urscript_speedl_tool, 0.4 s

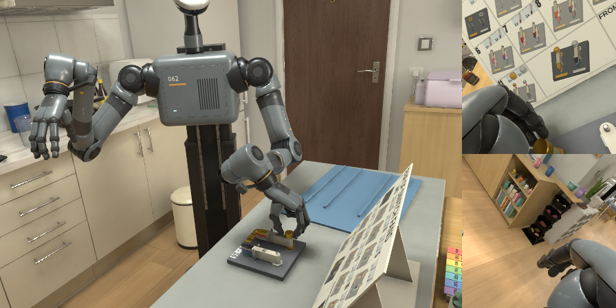R -470 272 899, 1 100 0, -9 0 -100, 96, tips 17 -13 122, 29 106 123, 6 107 125, -18 107 121. L 115 529 820, 0 100 -1, -95 1 30, 23, tips 16 -26 124, 25 -65 125, 6 -67 125, -13 -40 66. Base. Camera 596, -3 34 94, 100 7 0

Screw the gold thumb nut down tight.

speedl(in_tool([0.000, 0.000, 0.000, 0.00, 0.00, 0.00]), a=5) # right
rq_move(0) # right
set_thumb([0.000, 0.000, 0.000]) # right
set_index([0.000, 0.000, 0.000]) # right
set_middle([0.000, 0.000, 0.000]) # right
set_ring([0.000, 0.000, 0.000]) # right
speedl(in_tool([0.000, -0.001, 0.003, 0.00, 0.00, 0.31]), a=5) # left
rq_move(253) # left
set_thumb([0.005, -0.055, -0.018]) # left
set_index([-0.001, 0.025, -0.007]) # left
set_middle([0.000, 0.024, -0.010]) # left
set_ring([0.000, 0.000, -0.006]) # left
set_base([0.000, 0.000, 0.000])
